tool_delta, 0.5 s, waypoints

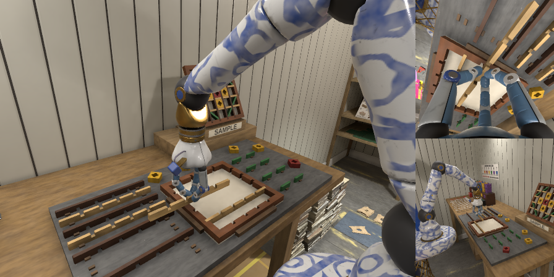R -25 360 490, 1 100 -3, -65 3 76, 2, tips 0 -13 146, 3 5 145, -7 5 144. Base. Camera 452, 2 39 92, 100 -4 0

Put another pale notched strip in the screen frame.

R397498507504499500515t500523486i477484479m523485481
